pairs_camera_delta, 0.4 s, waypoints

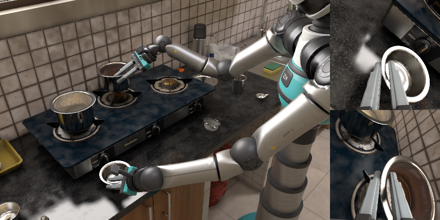R -190 -130 1251, -80 57 20, -49 -81 32, 16. L -181 246 1028, -65 23 73, 17 -89 43, 12. Camera 804, -2 -84 -54

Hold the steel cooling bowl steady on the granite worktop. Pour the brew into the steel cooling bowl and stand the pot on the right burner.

R: position x=+37 y=+22 z=-36 rotation rx=+0.4 ry=-5.6 rz=-6.5 grip=-16 | L: position x=+28 y=-13 z=+11 rotation rx=-1.2 ry=+7.2 rz=+5.1 grip=-4
